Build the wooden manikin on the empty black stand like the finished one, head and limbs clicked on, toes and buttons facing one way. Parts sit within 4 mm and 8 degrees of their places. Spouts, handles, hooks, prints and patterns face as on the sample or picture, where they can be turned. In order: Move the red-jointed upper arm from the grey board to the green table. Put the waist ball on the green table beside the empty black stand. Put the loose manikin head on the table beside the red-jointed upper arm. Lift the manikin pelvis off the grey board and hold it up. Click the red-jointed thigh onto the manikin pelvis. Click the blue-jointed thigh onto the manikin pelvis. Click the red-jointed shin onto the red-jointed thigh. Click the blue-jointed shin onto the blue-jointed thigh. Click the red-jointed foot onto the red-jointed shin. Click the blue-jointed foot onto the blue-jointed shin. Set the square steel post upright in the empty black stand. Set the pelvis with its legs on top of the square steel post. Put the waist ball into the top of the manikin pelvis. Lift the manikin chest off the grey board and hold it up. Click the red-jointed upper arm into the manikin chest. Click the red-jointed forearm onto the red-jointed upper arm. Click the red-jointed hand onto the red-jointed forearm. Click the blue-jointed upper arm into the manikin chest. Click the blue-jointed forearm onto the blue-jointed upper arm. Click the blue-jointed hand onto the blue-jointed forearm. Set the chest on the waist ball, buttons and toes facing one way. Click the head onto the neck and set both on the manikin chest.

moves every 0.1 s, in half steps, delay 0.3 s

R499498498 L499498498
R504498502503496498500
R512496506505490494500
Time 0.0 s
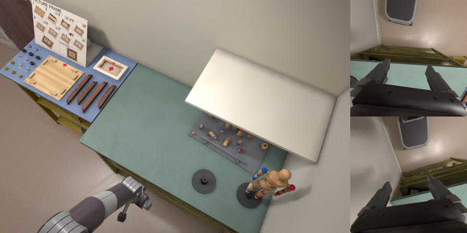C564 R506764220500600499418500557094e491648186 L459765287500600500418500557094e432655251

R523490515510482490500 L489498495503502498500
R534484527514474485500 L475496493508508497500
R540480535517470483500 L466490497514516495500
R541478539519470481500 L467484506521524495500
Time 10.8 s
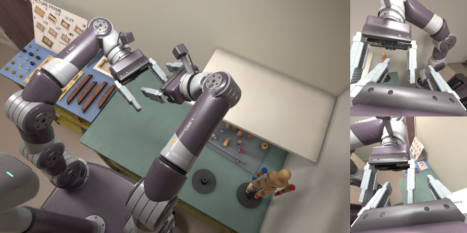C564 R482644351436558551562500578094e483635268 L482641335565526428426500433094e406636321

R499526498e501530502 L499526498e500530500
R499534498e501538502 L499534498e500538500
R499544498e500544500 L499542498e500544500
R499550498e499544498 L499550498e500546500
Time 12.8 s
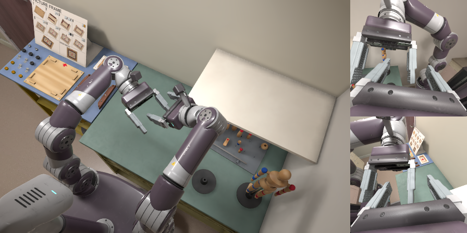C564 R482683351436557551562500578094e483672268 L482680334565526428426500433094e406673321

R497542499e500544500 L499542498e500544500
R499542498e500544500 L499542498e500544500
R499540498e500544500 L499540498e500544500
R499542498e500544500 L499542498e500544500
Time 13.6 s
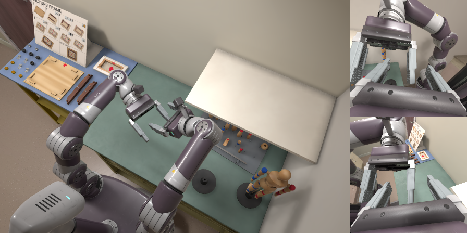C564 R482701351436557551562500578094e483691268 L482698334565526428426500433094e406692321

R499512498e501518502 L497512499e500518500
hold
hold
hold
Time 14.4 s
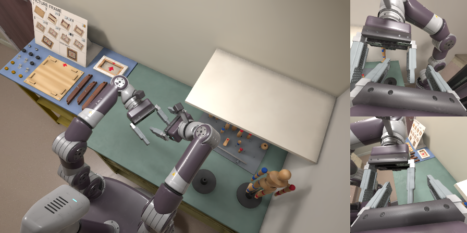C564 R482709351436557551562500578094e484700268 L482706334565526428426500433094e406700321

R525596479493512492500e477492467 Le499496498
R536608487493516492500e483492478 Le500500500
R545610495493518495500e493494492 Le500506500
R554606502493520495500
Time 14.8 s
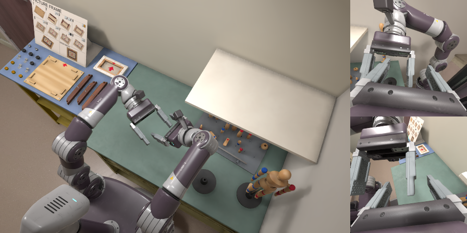C564 R484720348440561552565500576094e481699264 L482706334564526428425500433094e406700321

R562602504491522496500
R568596507492526498500
R574590509494528497500
R582588511492530498500
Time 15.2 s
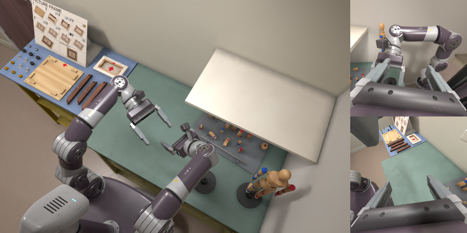C564 R494742347449565556575502566094e479698262 L482706334565526428425500433094e406701321

R588582510492532498500
R594576511491534496500
R596570512491534496500
R600566510492534498500
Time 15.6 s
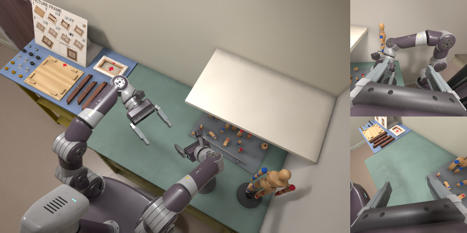C564 R512764349463569562588504548094e486700269 L482706334565526428426500433094e406701321

R604562510492534498500
R605556512491534496500
R608552512491534496500
R612548515494536497500
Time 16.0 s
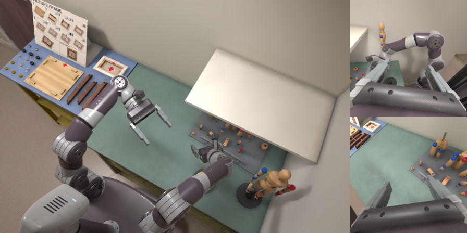C564 R530777351476573564596506529094e494702274 L482706334565526428426500433094e406701321

R613544517495536496460
R615538520497536495460
R614528523500534496460
R616520531502534495480
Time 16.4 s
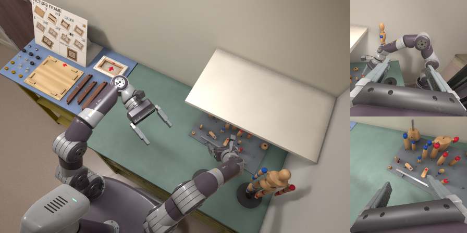C564 R555789354494578563600505502080e509709283 L482706334565526428426500433094e406701321

R613512537505534493500
R602502546507532492500
R584494547508526493500
R557492539506518494500
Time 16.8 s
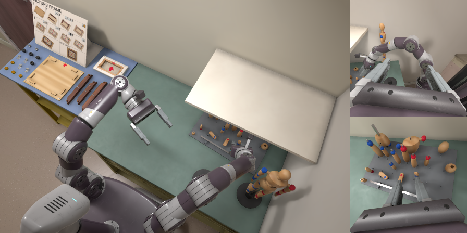C564 R576795359509578562598503482034e518715288 L482706334565526428426500433094e406701321

R532492528506510494500
R512492516 L496498498
R502494508
R499496503502502499500
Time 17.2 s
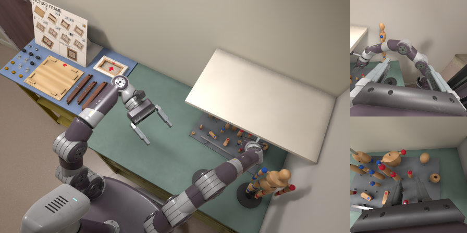C564 R591796366521576562595500467034e526723294 L482706334565526428426500433094e406700321

hold
hold
hold
hold
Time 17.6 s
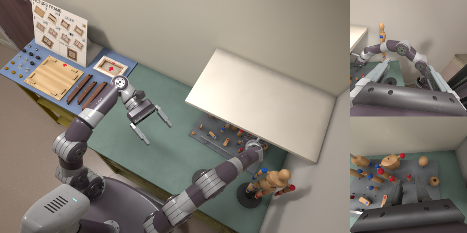C564 R592795368523575563594500466034e527724295 L482706334565526428426500433094e406700321

hold
R497496499
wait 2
R497496499
hold
R498500501
R502512508
R505528518
R510538526
R512542530500500500500
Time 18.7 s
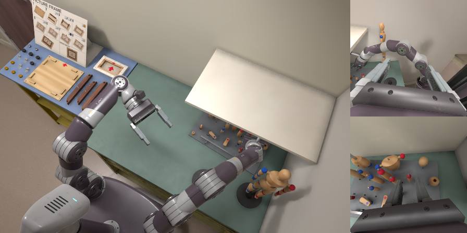C564 R592795368523574563594500466034e527724295 L482706334565526428426500433094e406700321

R511536528500500500500
R509530525
R505520518
R502514512
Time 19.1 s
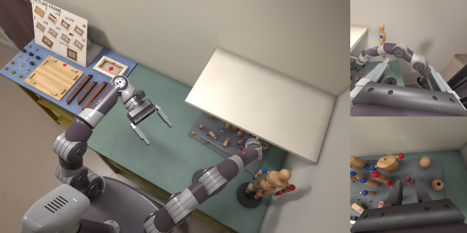C564 R595802373523575562594500466034e530731299 L482706334565526428426500433094e406700321

R501506506
hold
hold
R497498499500500500466
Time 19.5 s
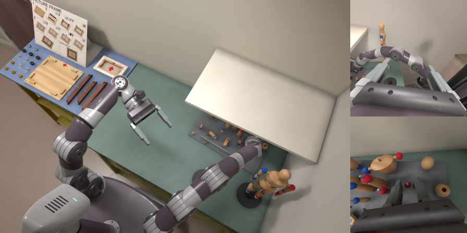C564 R596808377523575562594500466034e533736303 L482706334565526428426500433094e406700321

hold
hold
hold
R497494499
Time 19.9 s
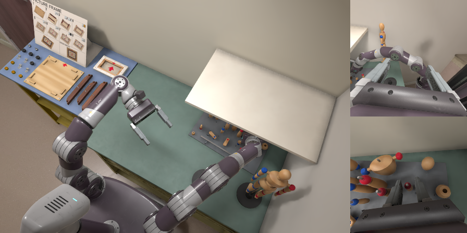C564 R597809378523575562594500466034e533737303 L482706334565526428426500433094e406700321

R497484499
R497472499
R499462498
R499458498
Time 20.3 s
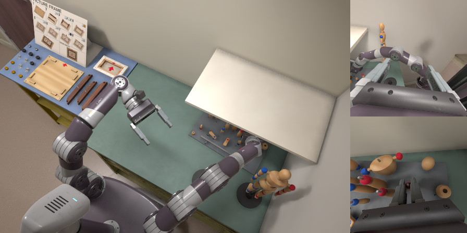C564 R596808378523575562594500466016e533737303 L482706334565526428426500433094e406700321

R497462499
R497472499
R497484499
hold
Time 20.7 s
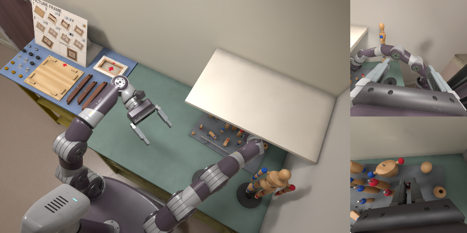C564 R597801378523575562594500466016e532734302 L482706334565526428426500433094e406700321

hold
hold
R493476492501500497500 L494502510501492502500
R484456484502502495500 L490508527503484505500
R455448477503502494500 L481514543503474510500
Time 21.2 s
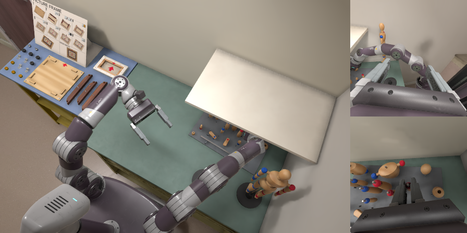C564 R597798378523575562594500466016e531733302 L482706334565526428426500433094e406700321

R423458477502502492500 L474518556505468513500
R398474486501500493500 L471520562505464513500
R383492497497498495500 L467520564506462515500
R381506505 L465522564506462515500
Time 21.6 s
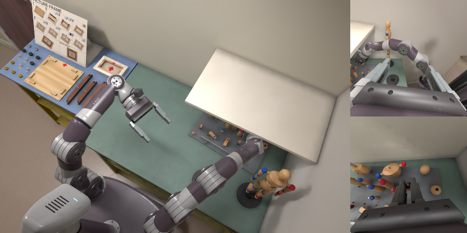C564 R593792375526573563594498465016e526726298 L481707339571529435433498426094e404700320

R381510510 L462520563505462513500
R381514510498498501500 L457520561505460513500
R380516511 L452520562505460513500
R381516512498498501500 L448520559507460512500
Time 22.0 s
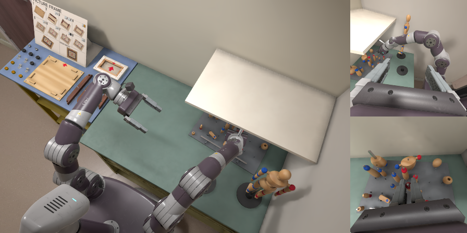C564 R571789374529572563593493465016e511714294 L475712353581539457455495411094e400699316

R383516516499500503500e473492501 L447520557505462513500e490490474
R384516518499502503500 L441520554505462513500
R383514520501504502500 L438518553505462513500
R383516525502508503500 L439518546505464513500
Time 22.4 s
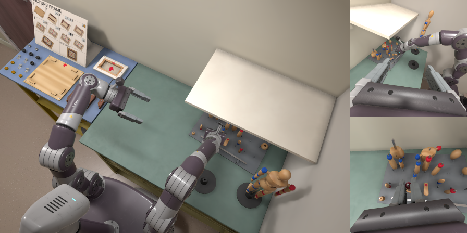C564 R547792376529573562593492465016e499710293 L465716366586547481481496402094e397699311

R388514529503514505500 L446514538504468511500
R397516533504522507500 L459510525502476508500
R409518533504528507500 L474504515503486505500
R435522528502530508500 L490502506502494503500
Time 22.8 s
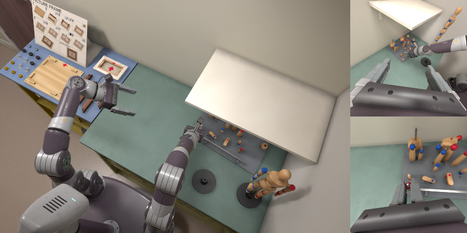C564 R523796381531573562592494462016e490706296 L453720377584554505508498400094e396698307

R461526520499528507500
R484524512499522507500 L501498497
R496520505498514505500
hold
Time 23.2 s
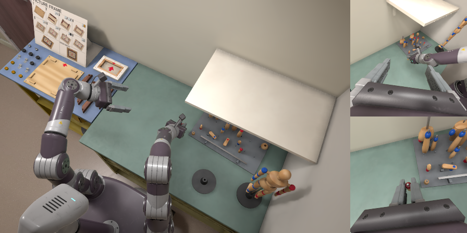C564 R504801388540573555582498443016e479710307 L447722381580557516520500402094e396698304

R501502497
hold
hold
hold
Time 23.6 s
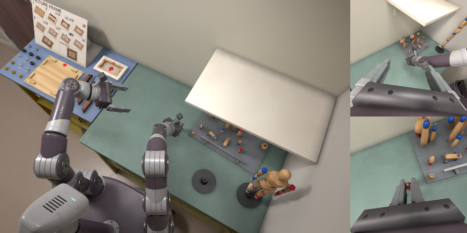C564 R503804389542575551577500436016e479712310 L447722381580558516520500402094e396698304

hold
hold
R501498497 L502498495
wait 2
R502498499
hold
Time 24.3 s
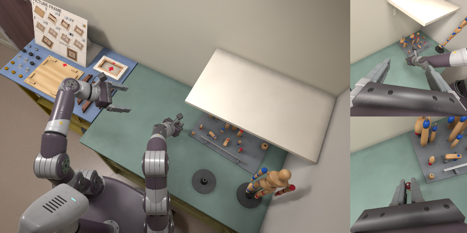C564 R503804389542575551577500436016e479712310 L447722381580558516520500402094e396698304

R501500497e499510494 Le501514502
R501504497
R501510497
R499512498
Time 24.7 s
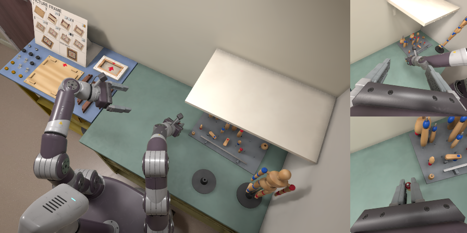C564 R503804389542575551577500436016e479712310 L447722381580558516520500402094e396698304

R499518498
R499518498
R501516497
R501512497
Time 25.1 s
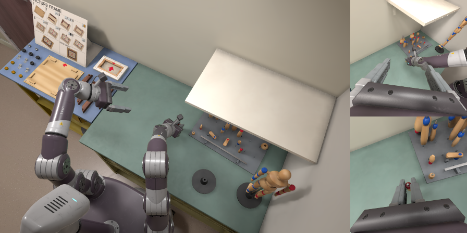C564 R503807389542575551577500436016e479714310 L447722381580558516520500402094e396700304

R501510497
hold
hold
hold
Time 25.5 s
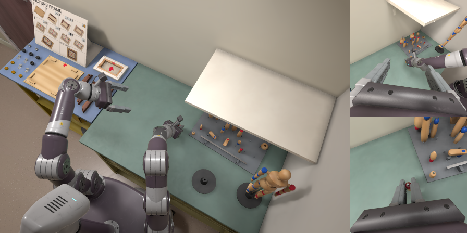C564 R503810389542575551577500436016e479716312 L447722381580558516520500402094e396700304

R501504497500500500518
hold
hold
hold
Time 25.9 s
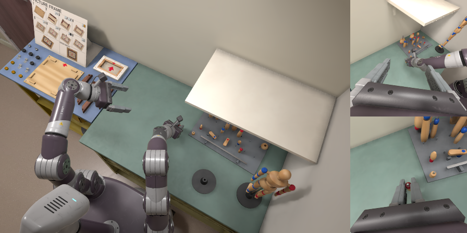C564 R503810389543575551577500436016e479716312 L447722381580558516520500402094e396699304

R498494497
R490482487
R487466473498502501500
R506450450496504500500
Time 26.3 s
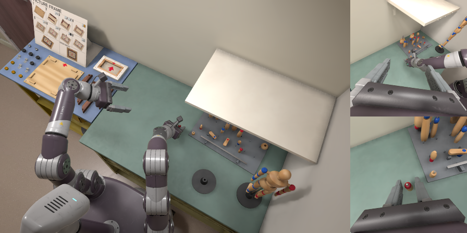C564 R503811389543575551577500436034e479716312 L447722381580558516520500402094e396700304

R535442436493510499500
R572448441492516498500
R598460458494520497500
R611470474495522498500
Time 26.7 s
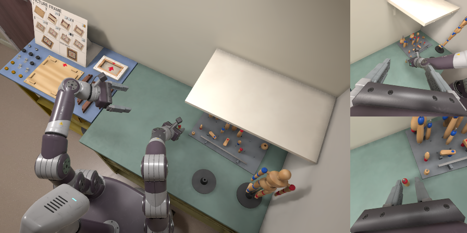C564 R505802380544576548575499434034e479709302 L447722381580558516520500402094e396700304

R615474481497524499500
R617478484499526498500
R617482484499524498500
R618484481499524498500
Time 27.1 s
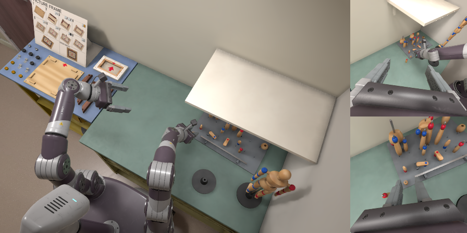C564 R523796375550577540566496425034e484707298 L447722381580558516520500402094e396700304

R618486481502524499500
R617490480503524498500
R618492477503522498500
R619494474501522497500
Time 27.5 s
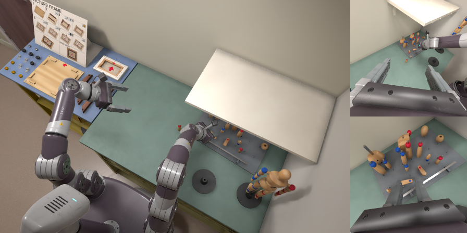C564 R547792372556577530552495415034e492709300 L447722381580558516520500402094e396700304

R618498472502522496521
R616504469502522496500
R613510468502520496500
R613518468502520496500
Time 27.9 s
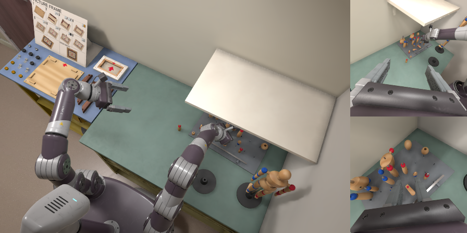C564 R571792367560577522538496408038e502713302 L447722381580558516520500402094e396700304

R610526470504520495500
R595538481502516496500
R576544492502512496500
R550538499
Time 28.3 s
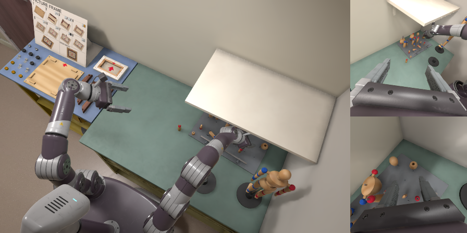C564 R594795362564576515525498403055e514720305 L447722381580558516520500402094e396700304

R529526502
R512512500
hold
hold
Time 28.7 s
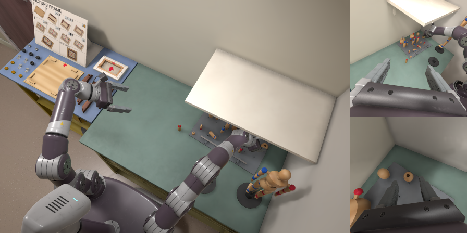C564 R607803361566575511518499402055e524731309 L448722381580558516520500402094e396700304

R499498498500500500500
hold
hold
hold
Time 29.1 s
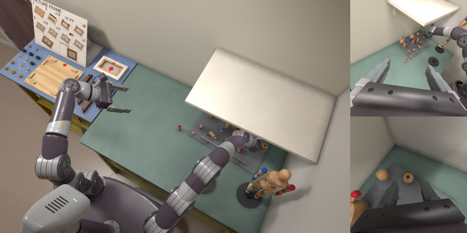C564 R608804361566574511518499402055e525733309 L447722381580558516520500402094e396700304

hold
hold
R497496502
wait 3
R508512498
R518526499
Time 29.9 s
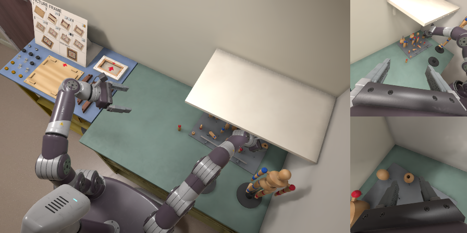C564 R608804361566574511518499402055e525733309 L447722381580558516520500402094e396700304

R526534501
R527534503
R525530504
R523526503
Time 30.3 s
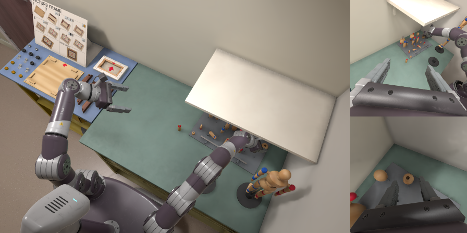C564 R611808361566575511518499402055e527735310 L447722381580558516520500402094e396700304

R517518502
R512512500
R505504502
hold
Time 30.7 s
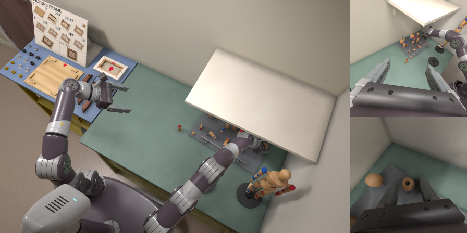C564 R616815362566575511518499402055e531743312 L447722381580558516520500402094e396700304

R497498499
R497498499500500500460
R499498498500500500460
R499498498500500500460
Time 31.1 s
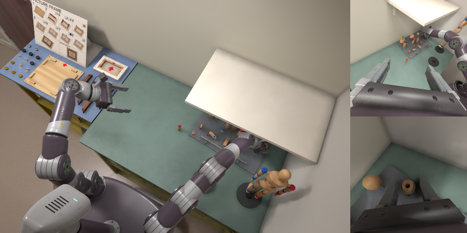C564 R617816362566574511518499402055e532745312 L447722381580558516520500402094e396700304

hold
R497496499
R497486499
R497472499
R497460499
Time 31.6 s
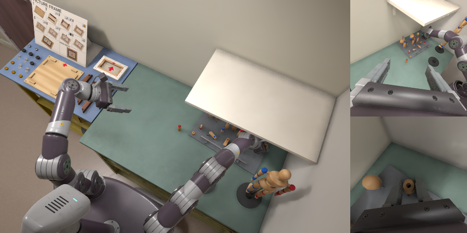C564 R617816362566575511518499402036e533745312 L447722381580558516520500402094e396700304

R499456498
R499464498
R499474498
R497484499
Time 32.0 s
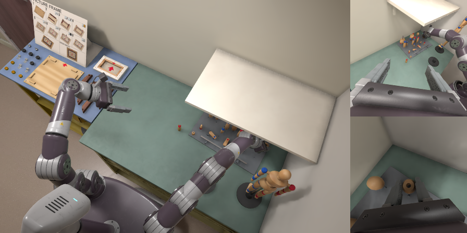C564 R617812362566575511518499402036e532743312 L448722381580558516520500402094e396700304

R497490499
hold
hold
R499478494498500497500
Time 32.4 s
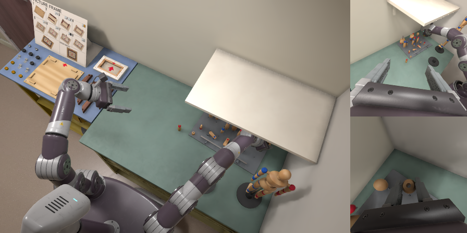C564 R617806362566575511518499402036e531741311 L448722381580558516520500402094e396700304

R497456490498498492500
R481440488496496484500
R462438489494494478500
R442446499494488478500
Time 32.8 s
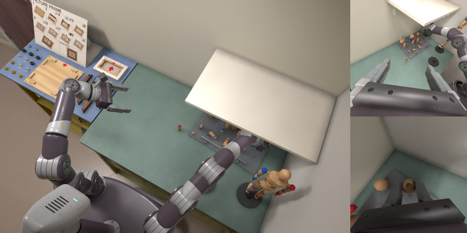C564 R617805362566574511518498402036e531740311 L448722381580558516520500402094e396700304

R428458506496482481500
R415474512498478485500
R405486515501474490500
R395500513502472496500
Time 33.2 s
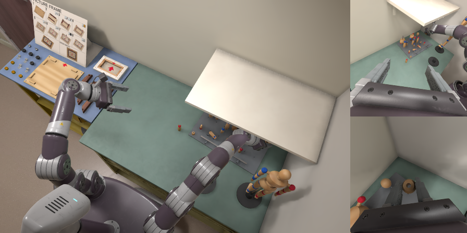C564 R609792361576564514524492403036e520725306 L447722381580558516520500402094e396700304

R390510509503470501500
R390518505500472504500e457462476 Le500502500
R390524500499472507500e459468477
R391530495499474510500e464476477
